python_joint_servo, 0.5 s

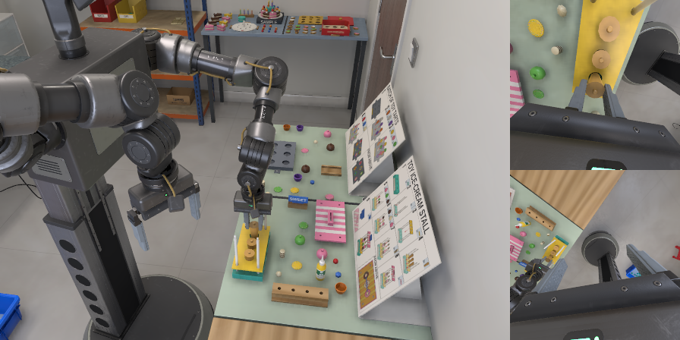R joints 139 36 -126 129 -62 28 -154, 415 -260 436, 0 0 -100, -47 -88 0, 110. L joints 83 11 -119 97 -61 -11 95, 455 104 96, 1 0 -100, -98 -18 -1, 30. Torso joints 856. Base. Camera 768 -727 1019, -27 74 -62, 94 33 -2
right.servo_j([2.434, 0.623, -2.203, 2.253, -1.090, 0.481, -2.695])
right.gripper.move(0.110)
left.servo_j([1.443, 0.191, -2.074, 1.693, -1.063, -0.193, 1.666])
left.gripper.move(0.030)
torso.move(0.856)
base.move(0.000, 0.000, 0.000)

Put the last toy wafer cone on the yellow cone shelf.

left.servo_j([1.390, 0.180, -2.092, 1.632, -1.029, -0.217, 1.620])
left.gripper.move(0.000)
